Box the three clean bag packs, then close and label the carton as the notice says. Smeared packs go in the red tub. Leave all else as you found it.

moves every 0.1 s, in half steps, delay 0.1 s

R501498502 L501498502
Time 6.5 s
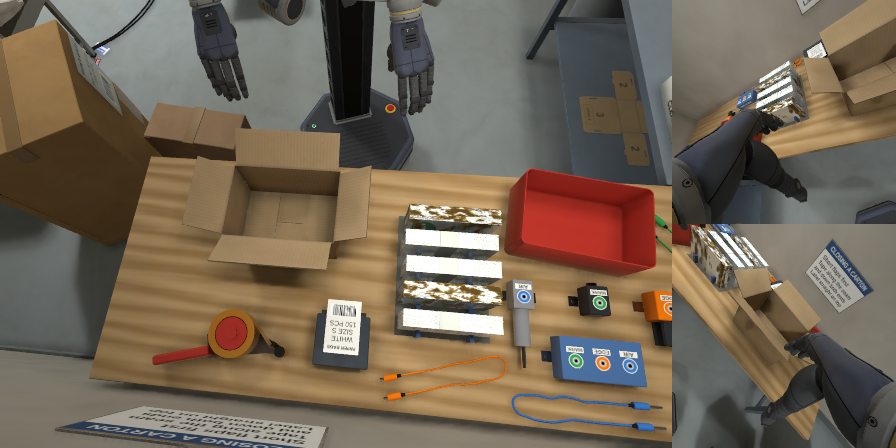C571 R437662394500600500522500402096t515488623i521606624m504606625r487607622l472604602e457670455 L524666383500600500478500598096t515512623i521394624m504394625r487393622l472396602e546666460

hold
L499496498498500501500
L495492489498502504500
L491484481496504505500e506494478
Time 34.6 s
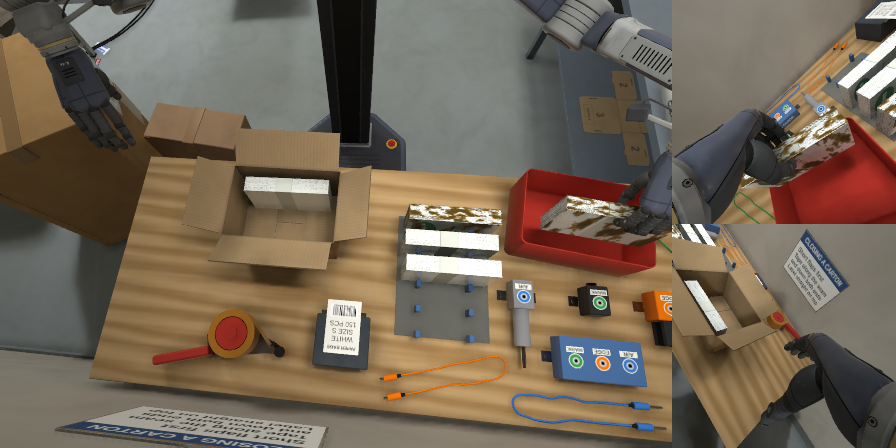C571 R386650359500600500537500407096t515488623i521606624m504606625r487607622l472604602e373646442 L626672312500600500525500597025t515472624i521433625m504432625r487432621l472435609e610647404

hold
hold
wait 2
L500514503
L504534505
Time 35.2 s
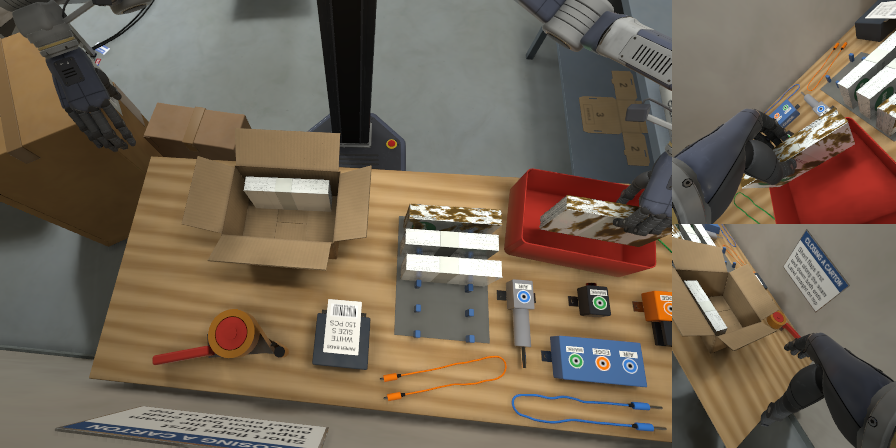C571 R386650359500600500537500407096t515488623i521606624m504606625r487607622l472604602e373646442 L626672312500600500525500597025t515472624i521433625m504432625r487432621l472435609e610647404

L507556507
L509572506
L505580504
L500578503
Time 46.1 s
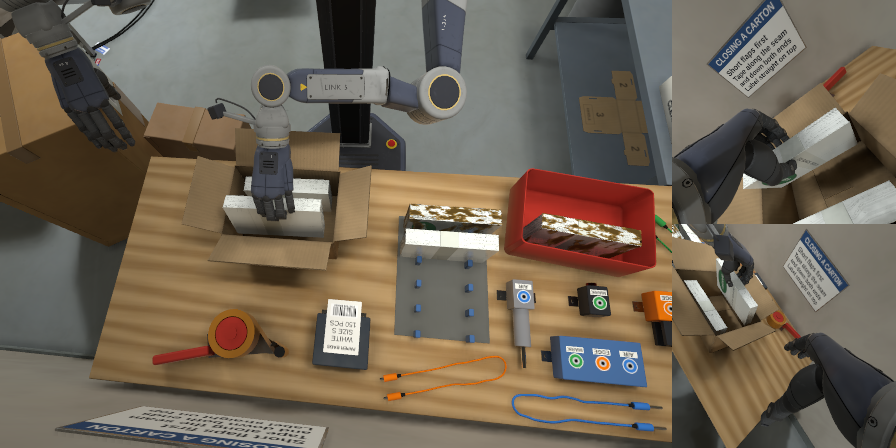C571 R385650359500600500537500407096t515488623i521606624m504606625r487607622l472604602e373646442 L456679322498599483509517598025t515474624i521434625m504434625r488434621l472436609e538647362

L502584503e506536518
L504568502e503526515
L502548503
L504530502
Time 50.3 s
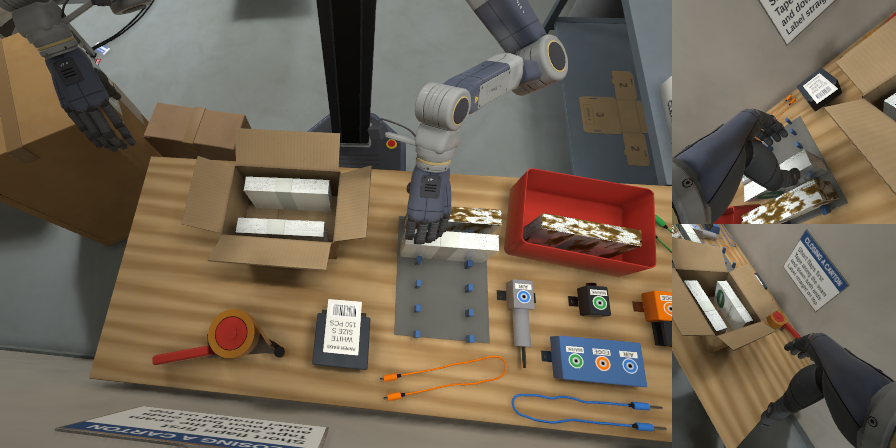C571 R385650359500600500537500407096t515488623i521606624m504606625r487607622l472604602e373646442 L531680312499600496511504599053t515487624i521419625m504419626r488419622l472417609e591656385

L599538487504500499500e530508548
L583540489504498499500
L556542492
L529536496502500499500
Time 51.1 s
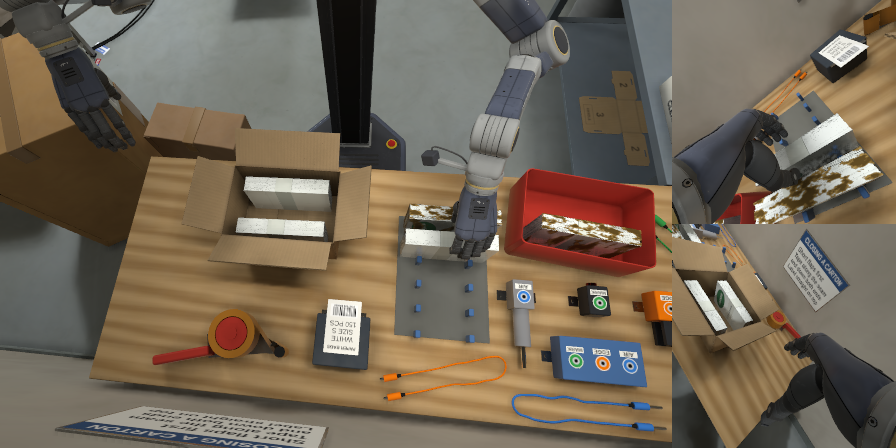C571 R385650359500600500537500407096t515488623i521606624m504606625r487607622l472604602e373646442 L553694309500600500510500599053t515487624i521419625m504419626r488419622l472417609e598661399

hold
L500512500t500495501i500505500m500505500r500505500l500504500
L500526500
L501530502t500495500i500505500m500505500r500505500l500504500
L501524502t500495500i500505500m500505500r500505500l500504500
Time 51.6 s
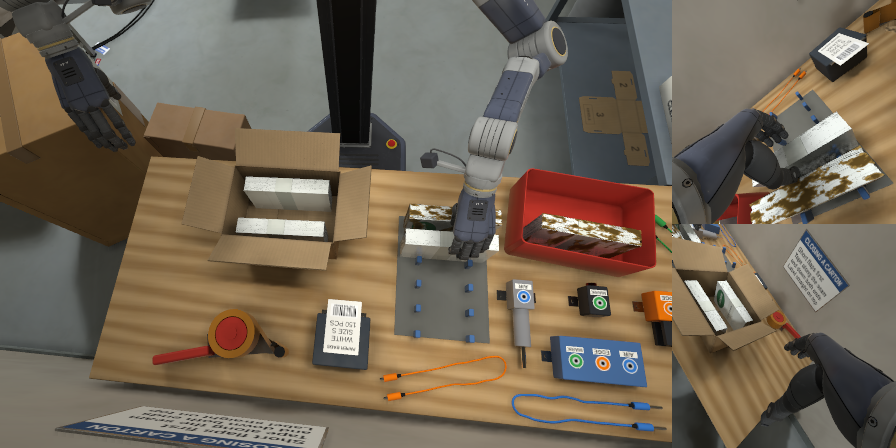C571 R385650359500600500537500407096t515488623i521606624m504606625r487607622l472604602e373646442 L552696309500600500510500599046t515484625i521423625m504423626r488422622l472420609e597662399

L501518502t500496500i500505500m500506500r500505500l500505500
L500512503t500496500i500505500m500506500r500505500l500505500
L501506502t500495500i500506500m500506500r500505500l500505500
Lt500495500i500506500m500501500r500505500l501505500
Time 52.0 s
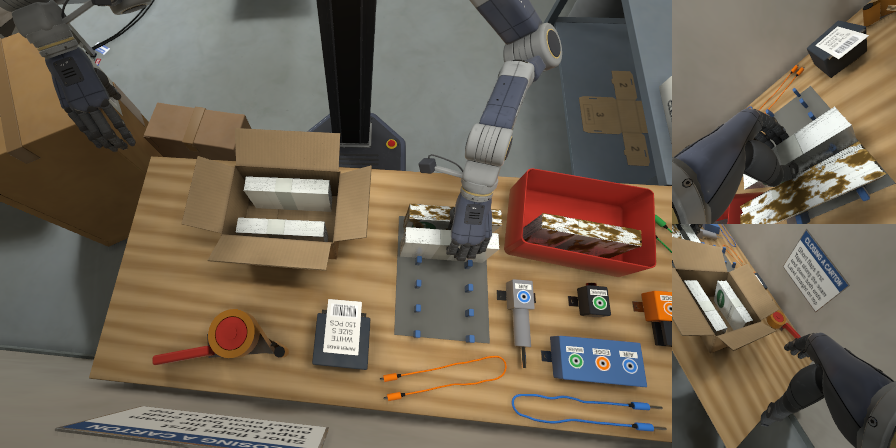C571 R385650359500600500537500407096t515488623i521606624m504606625r487607622l472604602e373646442 L552701309500600500510500599035t515479625i521429626m504429626r488428622l472426609e596664401

Lt500496499i500502499m500501499r500506500l501507500
Lt500489498i500504499m500503499r500501500
Lt501482495i500507498m500505498r500503499l500503500
L502496503t501482495i500508498
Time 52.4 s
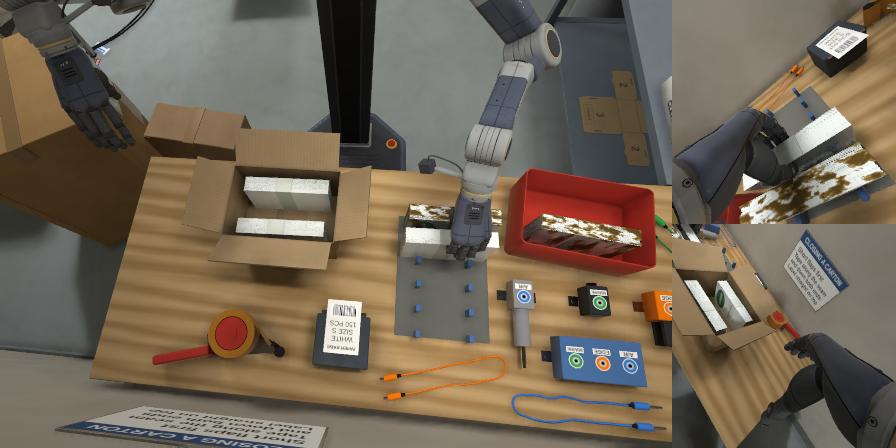C571 R385650359500600500537500407096t515488623i521606624m504606625r487607622l472604602e373646442 L552701309500600500510500599032t516478625i521431625m504431625r488432622l473433609e596664401

L501478504t501483496i500510498m500506499l500502500e510486493
L500454503
L501430502t500485496m500506498r500503499
L501410502m500505498
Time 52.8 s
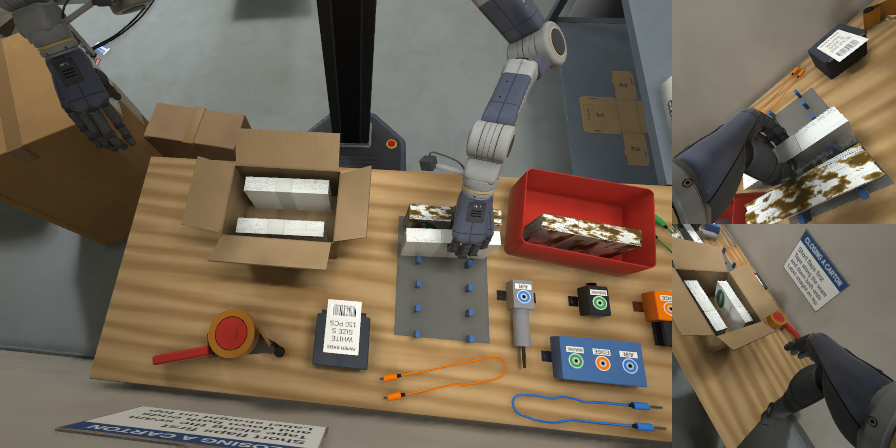C571 R385650359500600500537500407096t515488623i521606624m504606625r487607622l472604602e373646442 L553697309500600500510500599026t516474624i521432625m504432625r488432622l473435609e597662400

L500396503e517452465
L500390503e516444461
L491390504e511438457
L480392507
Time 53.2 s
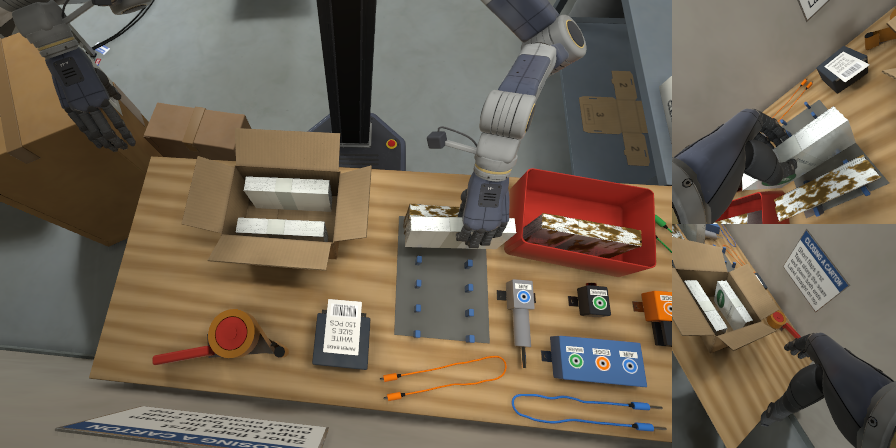C571 R385650359500600500537500407096t515488623i521606624m504606625r487607622l472604602e373646442 L552675309500600500510500599025t516473624i521433625m504433625r487433621l473436609e601652393

L461398511
L445410516
L426428521e473450446
L412446525e462456444
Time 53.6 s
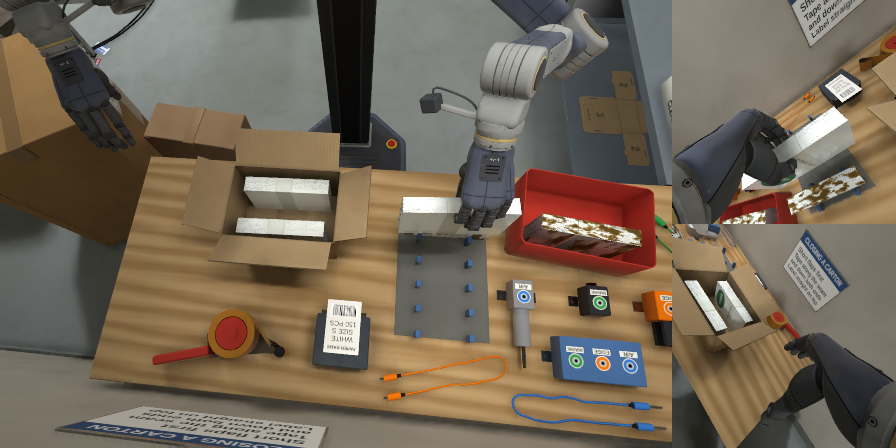C571 R385650359500600500537500407096t515488623i521606624m504606625r487607622l472604602e373646442 L542652311500600500510500599025t516473624i521433625m504433625r487433621l473436609e598637379

L401468527e453468445
L397486528t499487497i500509498e441478446
L395496529e436480450
L394498530e428478451
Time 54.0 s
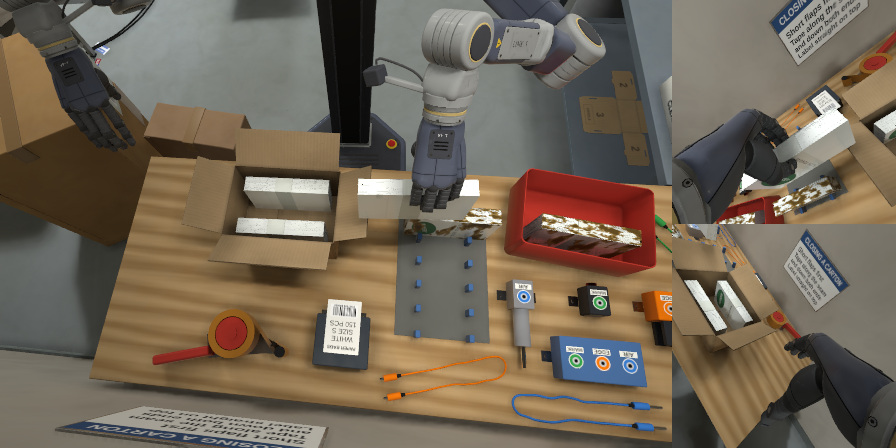C571 R385650359500600500537500407096t515488623i521606624m504606625r487607622l472604602e373646442 L523646316500600500510500599025t516473624i521433625m504433625r487433621l473436609e589633370

L394496530e420482454
L395496529e416480459
L395498529
L395498529
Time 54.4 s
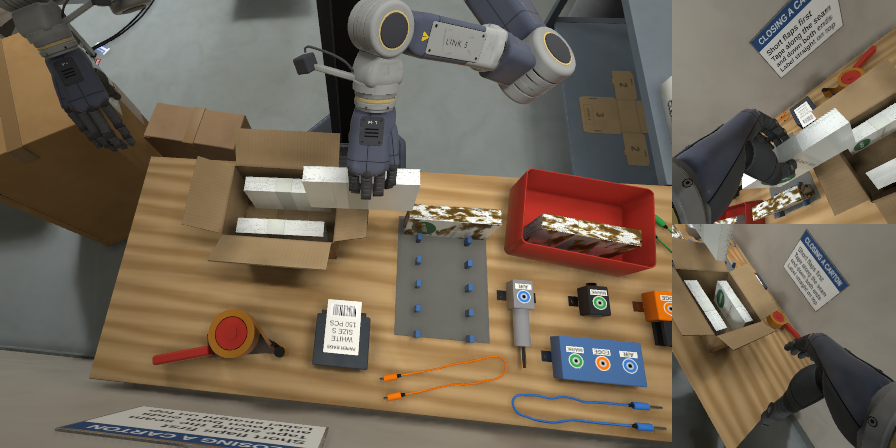C571 R385650359500600500537500407096t515488623i521606624m504606625r487607622l472604602e373646442 L499646322500600500510500600025t515474624i521433625m504433625r487433621l473436609e572628360

L398502530
L398510530e409488487
L404524528e412494495
L412538525e424504501
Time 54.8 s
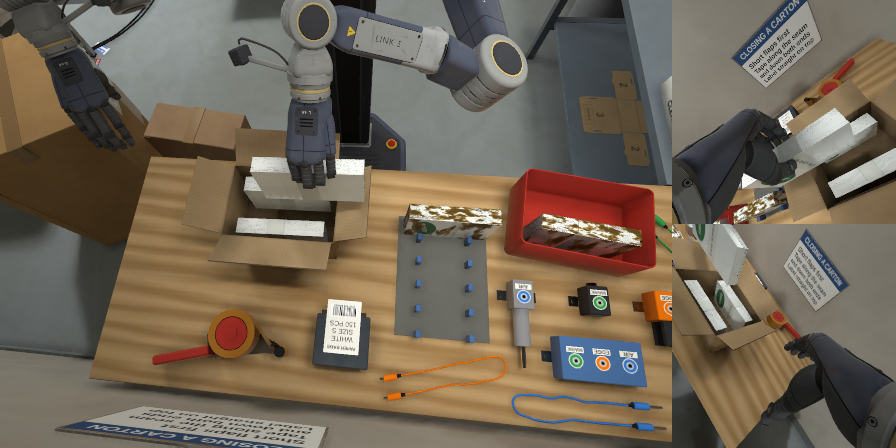C571 R385650359500600500537500407096t515488623i521606624m504606625r487607622l472604602e373646442 L475647328500600500510500599025t515474624i521433625m504433625r487433621l473436609e551625356

L429546522
L450544516
L473536510
L494522505
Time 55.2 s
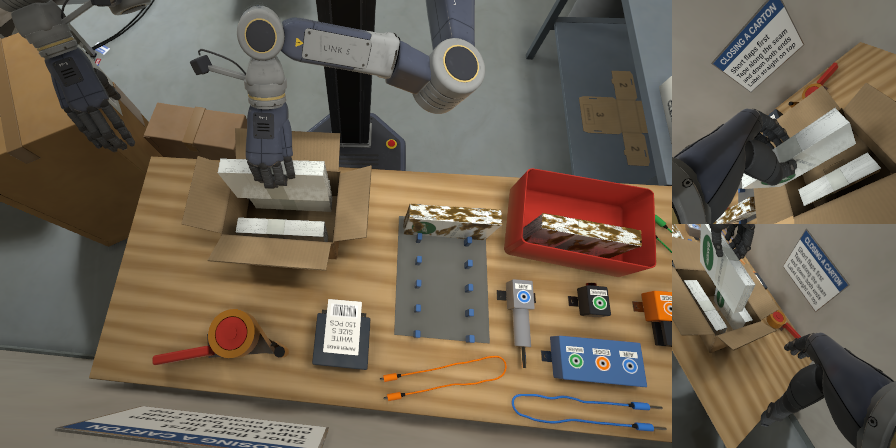C571 R385650359500600500537500407096t515488623i521606624m504606625r487607622l472604602e373646442 L458658333501600500510500599025t515474624i521433625m504433625r487433621l473436609e536628357

L504508502
L504500502
hold
hold
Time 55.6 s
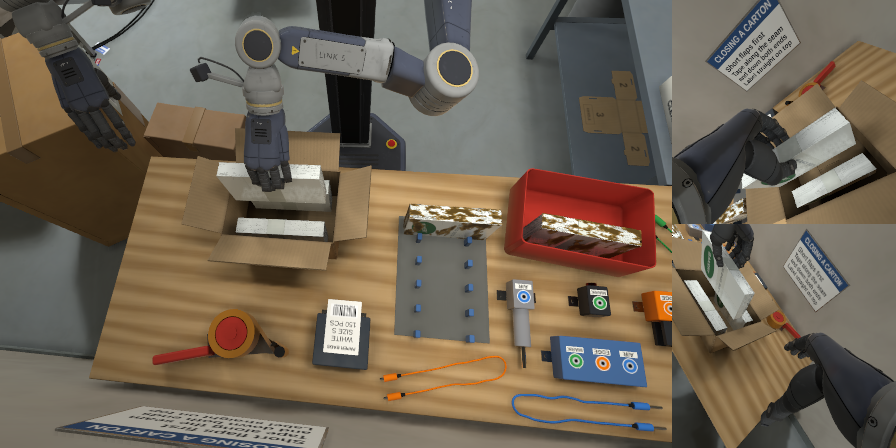C571 R385650359500600500537500407096t515488623i521606624m504606625r487607622l472604602e373646442 L458660333500600500510500599025t515474624i521433625m504433625r487433621l473436609e537629357

L501516502
L503536500
L503558500
L500574500e510534507
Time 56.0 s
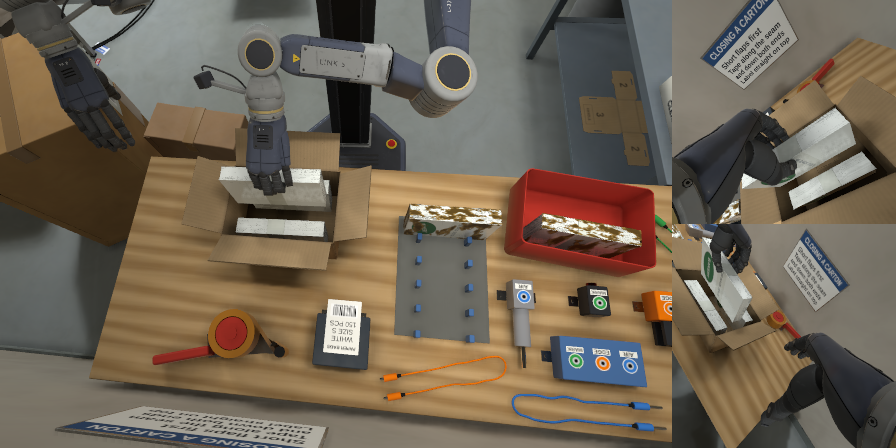C571 R385650359500600500537500407096t515488623i521606624m504606625r487607622l472604602e373646442 L457666332500600500510500599025t515474624i521433625m504433625r487433621l473436609e537632357

L501584502e507536510
L503588500e507542513
L501588502e505542514
L502582503e503538515
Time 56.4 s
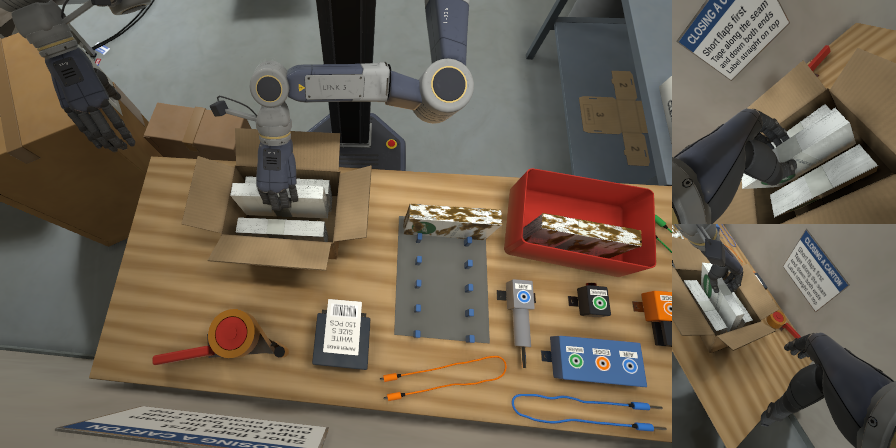C571 R385650359500600500537500407096t515488623i521606624m504606625r487607622l472604602e373646442 L457686332500600500510500599025t515474624i521433625m504433625r487433621l473436609e539640359

L502564503e501528512
L502546503e501520509
L502528503e499512506
L502516503
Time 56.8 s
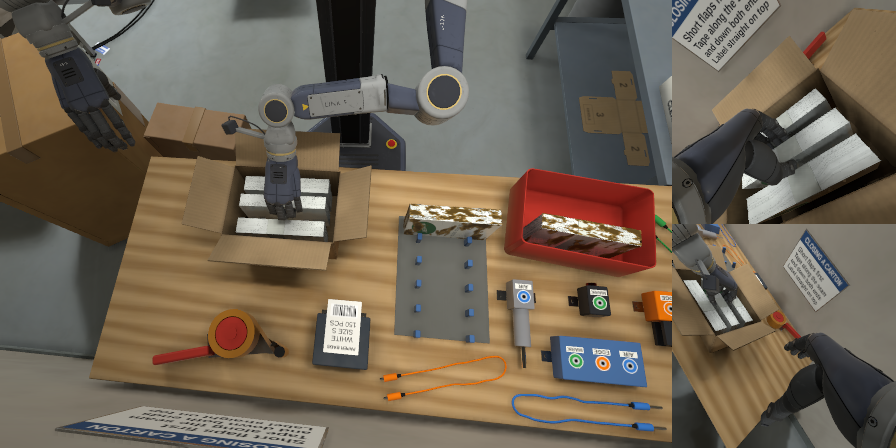C571 R385650359500600500537500407096t515488623i521606624m504606625r487607622l472604602e373646442 L457699332500600500510500599025t515474624i521433625m504433625r487433621l473436609e539647362

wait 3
L503500500t500493499i499504499m500502500r500501500
Lt500499500i500501500m500501500r500501500
Lt500501500i500498500m500498500r500498500l500498500
Lt500502500i500497500m500497500r500497500l500497500
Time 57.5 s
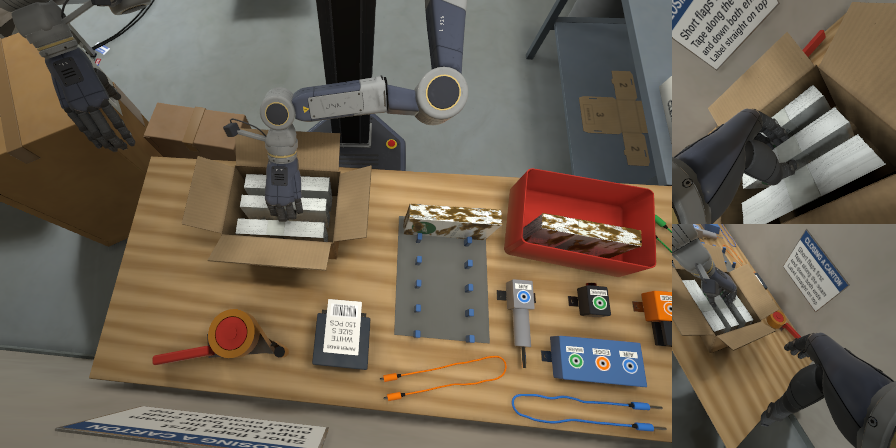C571 R385650359500600500537500407096t515488623i521606624m504606625r487607622l472604602e373646442 L457700332500600500510500599026t515475624i521433626m504433625r487433621l473436609e539648362

Lt500503500i500496500m500496500r500496500l500495500
Lt500508500i500492500m500492500r500492500l500489500
Lt500513500i500489500m500489500r500489500l501487500
Lt500513500i500492500m500487500r500491500l500489500
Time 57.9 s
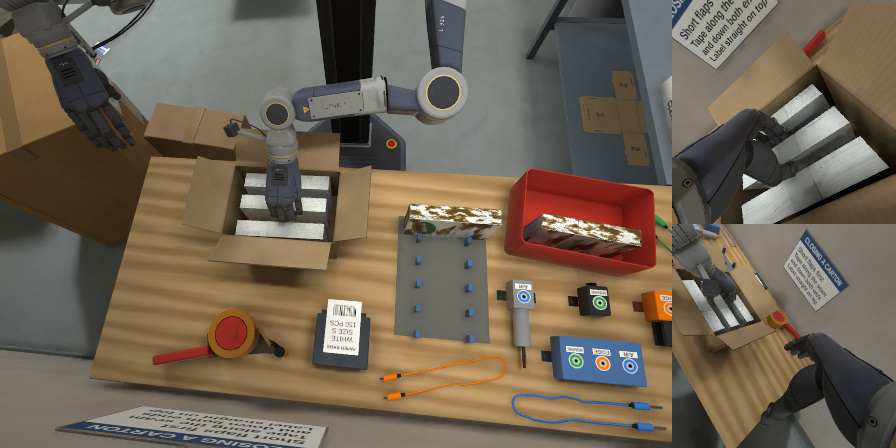C571 R385650359500600500537500407096t515488623i521606624m504606625r487607622l472604602e373646442 L457701332500600500510500599036t515479624i521427626m504428625r487428622l473429610e539648362

Lt500510500m500492500l500493500
L501498504t499509499m500497500
Lt499509499
Lt499509499m500498500
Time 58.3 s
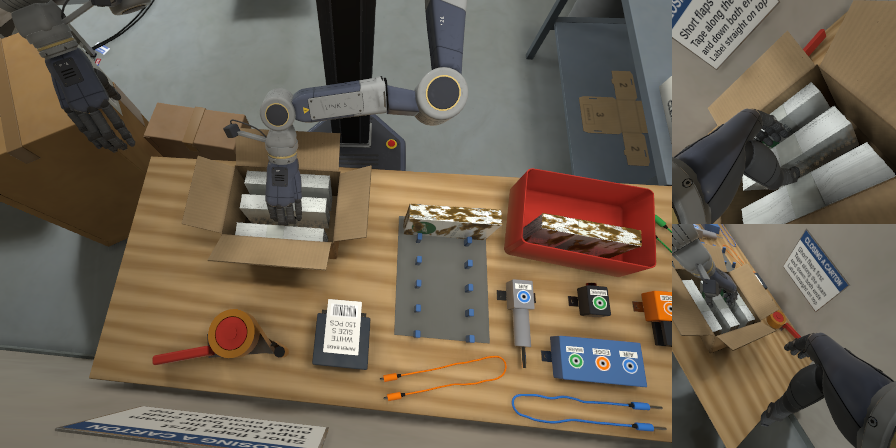C571 R385650359500600500537500407096t515488623i521606624m504606625r487607622l472604602e373646442 L457701332500600500510500600051t515486624i521420626m504419625r487419622l473417610e539648362

hold
L501496504t500508500
L502486503m500497500
L504466505t500507500
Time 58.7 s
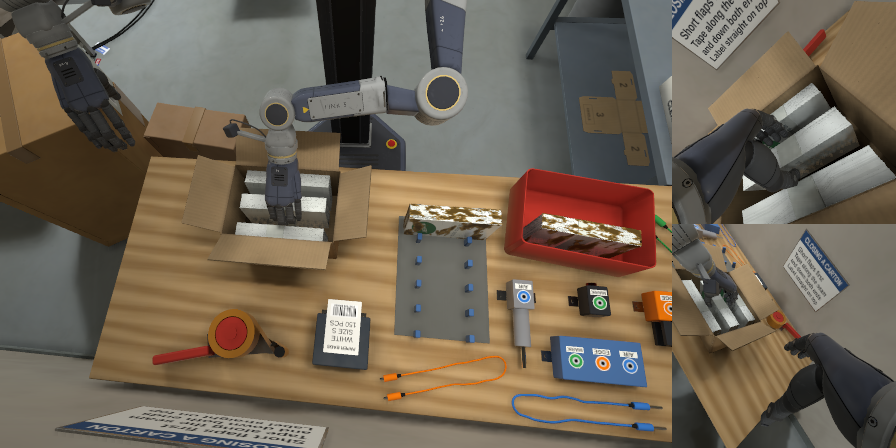C571 R385650359500600500537500407096t515488623i521606624m504606625r487607622l472604602e373646442 L457700332500600500510500600054t515489624i521420626m504418625r487419622l473417610e539648362

L512448503m500499500
L530436500t500503500m500502500
L556438496t500496501e551476488
L581448493t500494501m500502500e573480492
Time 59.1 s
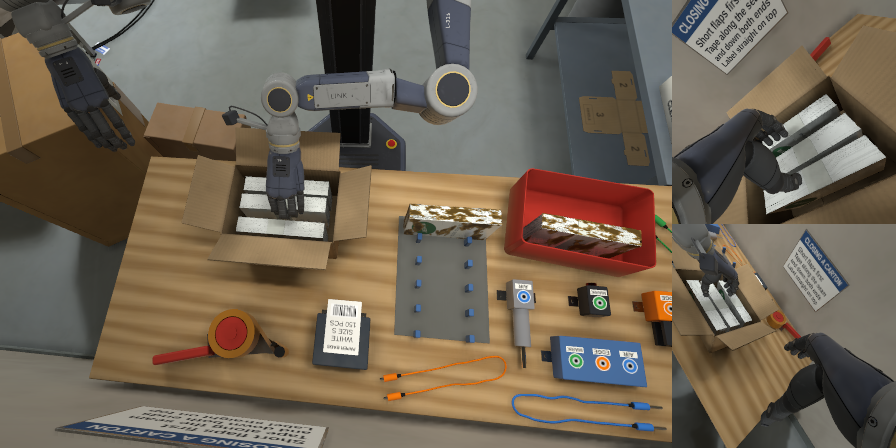C571 R385650359500600500537500407096t515488623i521606624m504606625r487607622l472604602e373646442 L461689332500600500510500599060t515494624i521420626m504418625r487419622l473417610e542645361

L597454491t500494500e587490501
L601456493e590492509
L600458494e589490514
L601462493e590490521
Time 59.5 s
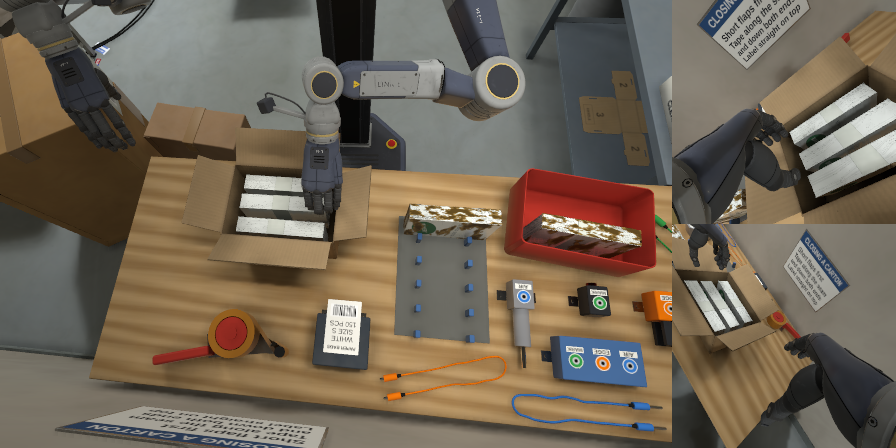C571 R385650359500600500537500407096t515488623i521606624m504606625r487607622l472604602e373646442 L485678330500600500510500599053t515487624i521420626m504419625r487419622l473417610e566641362

L603470492e590496531
L603480492e588500540
L603492492e588504550
L606504492500502500500e585510562
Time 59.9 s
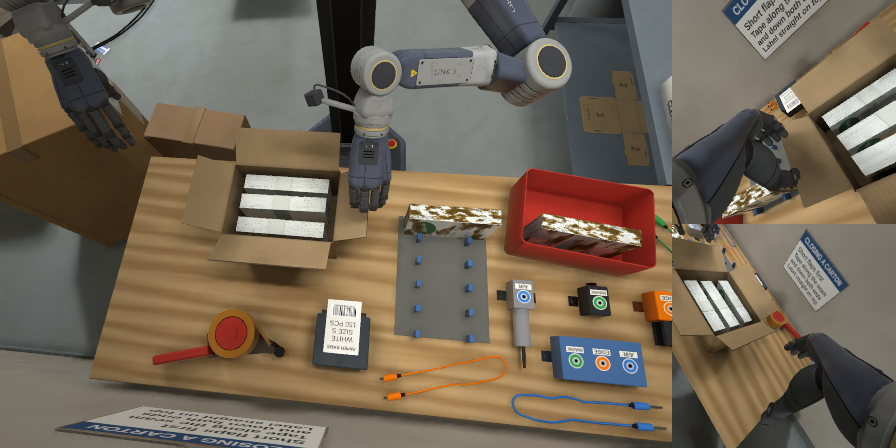C571 R385650359500600500537500407096t515488623i521606624m504606625r487607622l472604602e373646442 L505673328500600500510500599053t515487624i521420626m504419625r487419622l473417610e581641368

L604518494e579516571
L602528495e571518577
L603534492e562518581
L600538492e553518583
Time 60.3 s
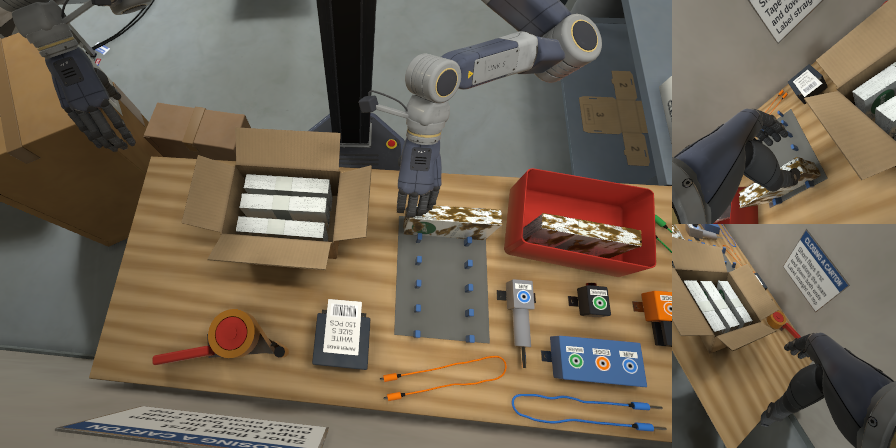C571 R385650359500600500537500407096t515488623i521606624m504606625r487607622l472604602e373646442 L527678326500600500511500599053t515487624i521420626m504419625r487419622l473417610e598644383

L600538492e544514582
L597538494e535512576
L581540496
L552542497
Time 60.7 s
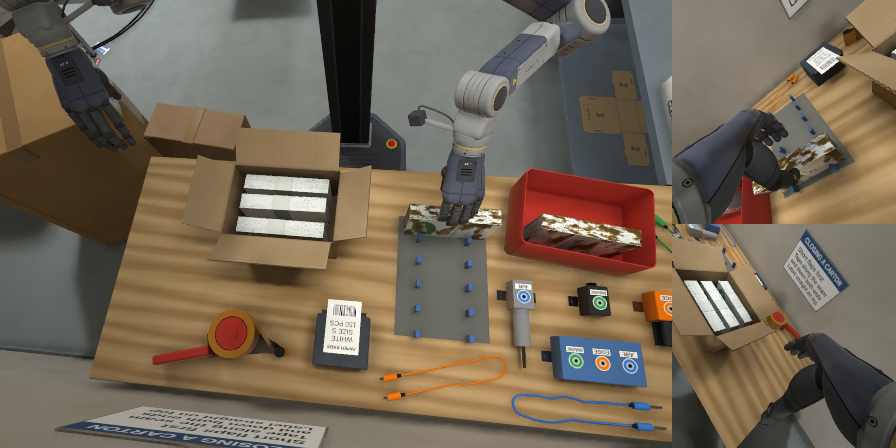C571 R386650359500600500537500407096t515488623i521606624m504606625r487607622l472604602e373646442 L550688324500600500511500599053t515487624i521420626m504419625r487419622l473417610e610648405

L528536497
L510524500
L501512502
hold
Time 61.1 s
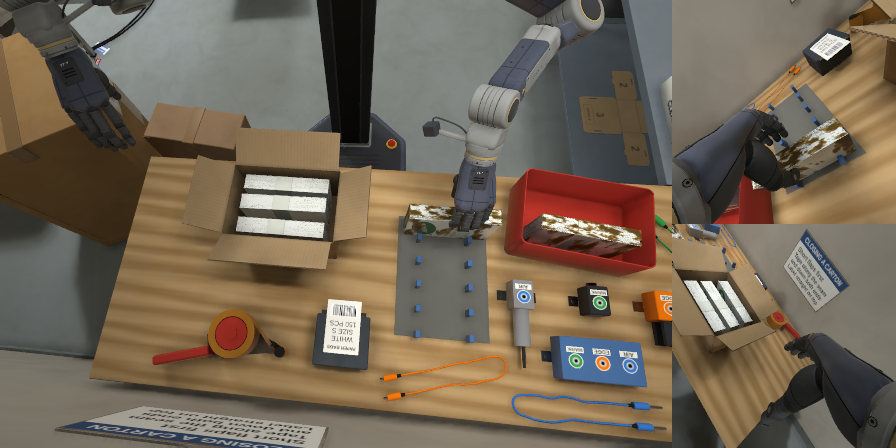C571 R385650359500600500537500407096t515488623i521606624m504606625r487607622l472604602e373646442 L554693323500600500511500599053t515487624i521420626m504419625r487419622l473417610e610651408

hold
hold
L506512501t500495500i500505500m500505500r500505500l500503500
L510526500500498500500
L508528501t500495500i500505499m500505500r500505500l500503500
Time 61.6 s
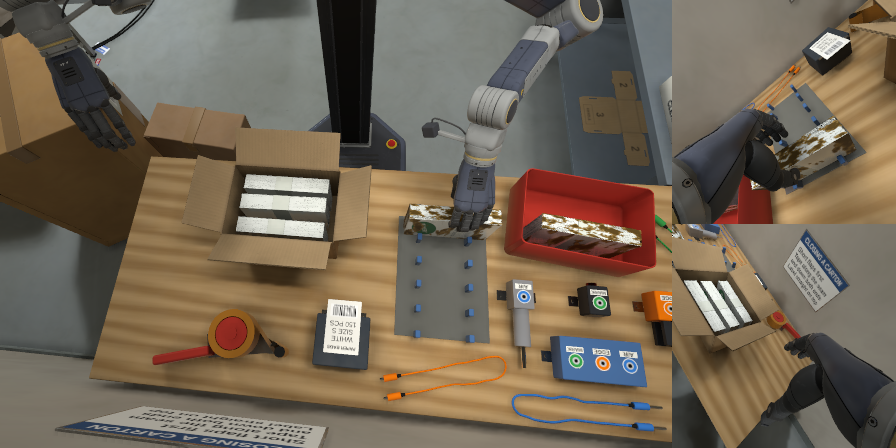C571 R385650359500600500537500407096t515488623i521606624m504606625r487607622l472604602e373646442 L554695323500600500511500599051t515486624i521421626m504420625r487420622l473418610e609652409

L505524504t500496500i500506499m500505500r500505500l500503500
L502518503i500505500m500505500r500505500l500503500
L501512502t500497500i500499500m500505500r500505500l500503500
Lt500497500m500505500r500505500l500503500e500496497
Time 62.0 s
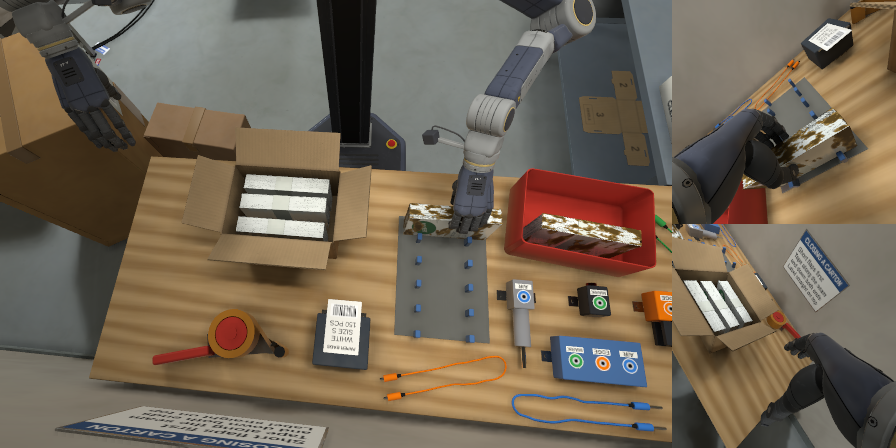C571 R385650359500600500537500407096t515488623i521606624m504606625r487607622l472604602e373646442 L555700323500600500510500599038t515481624i521428625m504427625r487427622l473422610e608654411

Lt500497500i500497500m500502500r500505500l500503500
L501500502t500496500m500499500r500501500l500503500
Lt500495499i500503500m500501499r500501500l500506500
Lt500489498i500506499m500503499r500502499
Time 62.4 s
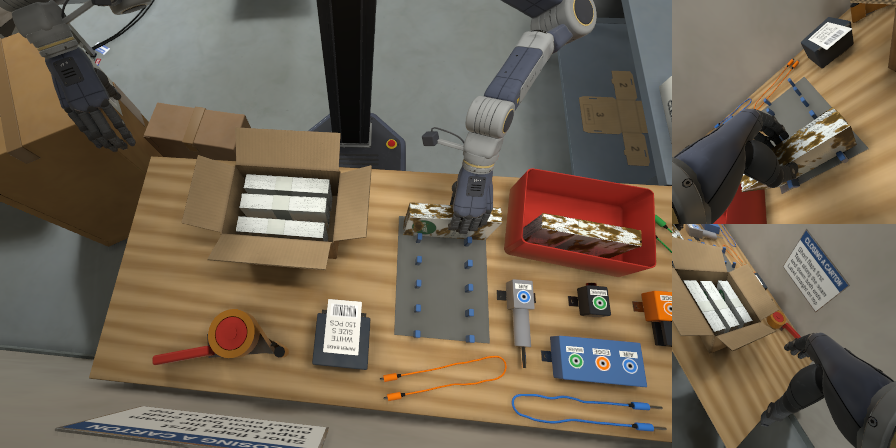C571 R385650359500600500537500407096t515488623i521606624m504606625r487607622l472604602e373646442 L555701323500600500510500599036t515478624i521425625m504429625r487430622l473426610e608654411

L500496503t501485497i500509499m500506499
L500478503r501504499
L501456502t501486497i500507499m500508499l500503500
L504432502t500486496i500508498m500508498
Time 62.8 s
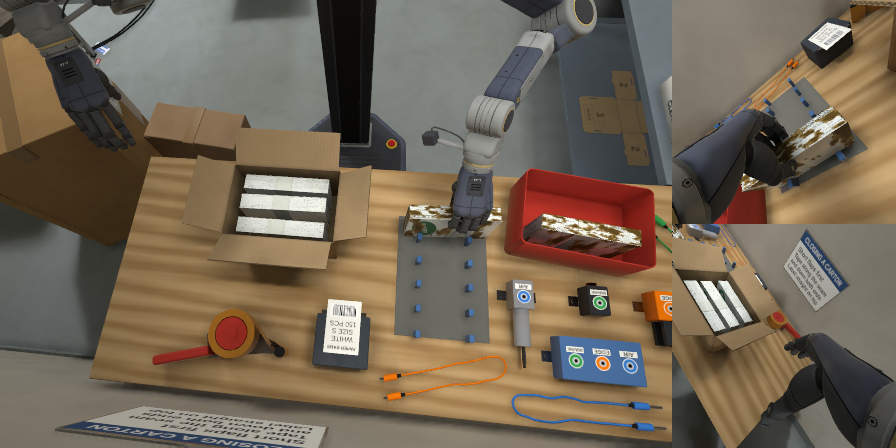C571 R385650359500600500537500407096t515488623i521606624m504606625r487607622l472604602e373646442 L555698323500600500510500599029t516474624i521430625m504430625r488431621l473431610e609652410

L505416504t500485496m500508498l500503500e516458481
L512404503i500507499l500502500e520448483
L522400504r500502500e519448489
L536404506500502500500e521448502
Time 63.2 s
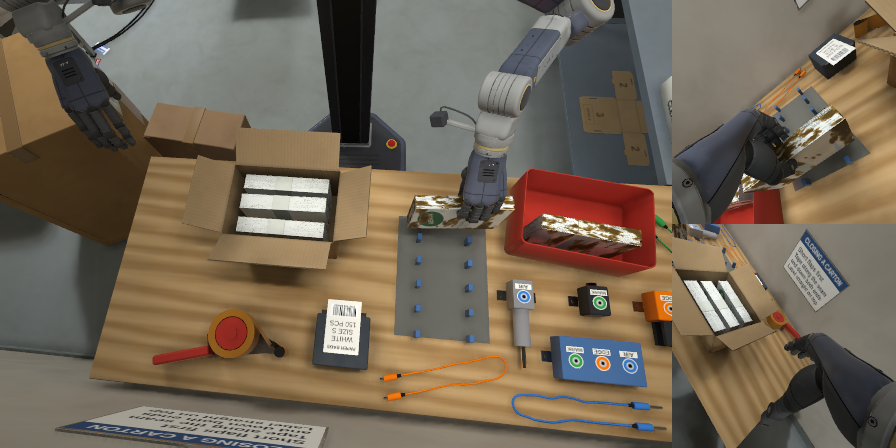C571 R385650359500600500537500407096t515488623i521606624m504606625r487607622l472604602e373646442 L557682323500600500510500599026t516473624i521431625m504432625r488433621l472434610e612645407

L554414506500504500500e522454516
L577440508500504500500r500503499e521468536
L596468510500504500500
L606486510500506500500
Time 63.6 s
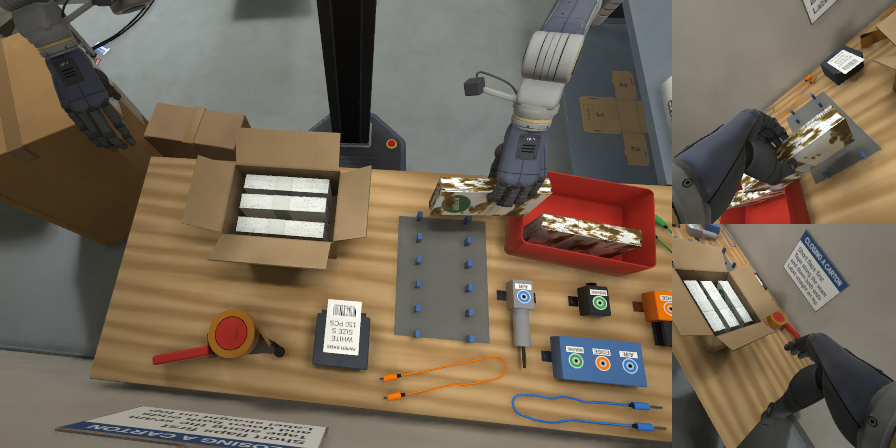C571 R385650359500600500537500407096t515488623i521606624m504606625r487607622l472604602e373646442 L571664325500600500513500599025t516473624i521432625m504433625r488434621l472434610e618636415

L607494511500506500500
L609498510500506500500e505502544
L609498510500506500500e504498536
L607498511500506500500e503498525
